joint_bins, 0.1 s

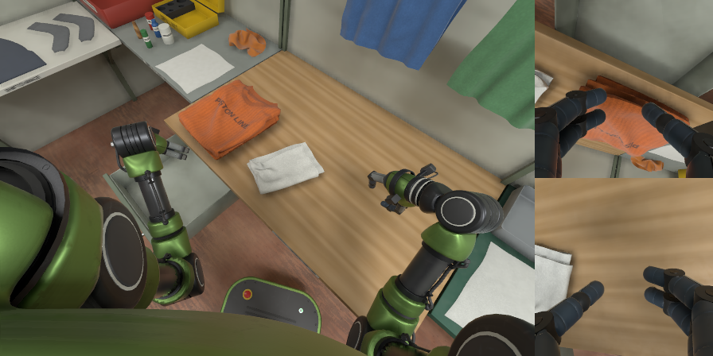R joints 13 -4 144 45 -97 130, 450 -204 981, 35 7 -93, -51 -82 -26, 39, tips 0 -28 145, 12 27 146, -12 28 147. L joints 33 0 131 -8 -89 -125, 467 421 931, 46 -20 -86, 20 97 -12, 35, tips 0 27 146, 12 -25 147, -12 -25 146. Torso joints 568. Base. Head 15 60. Camera 97 18 1557, 48 13 -87, 26 -97 0

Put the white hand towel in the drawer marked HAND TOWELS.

128 128 128 128 128 128 79 128 128 128 128 128 128 128 128 128 116 128 129 122 127 129 70 128 128 128 128 128 128 128 128 128 128 128 128 128 128 128
